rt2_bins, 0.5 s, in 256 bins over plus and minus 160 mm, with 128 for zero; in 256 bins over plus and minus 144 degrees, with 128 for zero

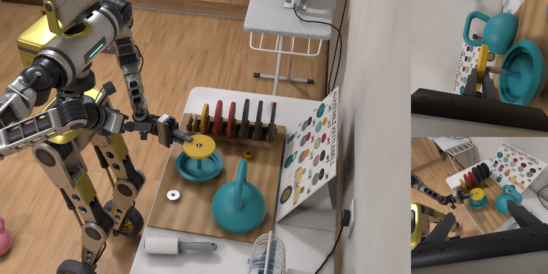R 353 -211 1185, 28 75 -60, 96 -24 13, 110. L 387 74 865, 98 -19 1, 1 0 -100, 12. Base. Camera 998 -1165 2204, -29 66 -69, 91 41 0

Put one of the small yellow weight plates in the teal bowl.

0 128 128 128 128 128 128 0 128 128 92 128 128 128 193 128 128 128
